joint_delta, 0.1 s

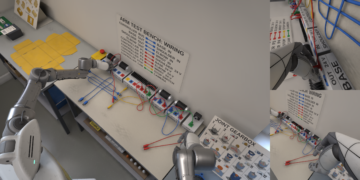R joints 73 98 -58 120 112 -52 25, 562 -331 1123, -12 32 -94, 93 37 0, 12, tips 15 31 134, 17 71 135, 7 47 80, -11 43 71. L joints 58 62 -86 61 30 15 -12, 849 480 866, 82 28 -50, -30 95 4, 0, tips 18 -41 122, 19 -62 123, 7 -49 68, -11 -46 60. Torso joints 680. Base. Camera 132 -455 2058, 44 42 -79, 69 -73 0

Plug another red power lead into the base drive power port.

R501497500498499498501499t500500500i500500500m500500500r500499500 L498493497489502505499500t504469483i507530480m500501501r500501501 B500500500
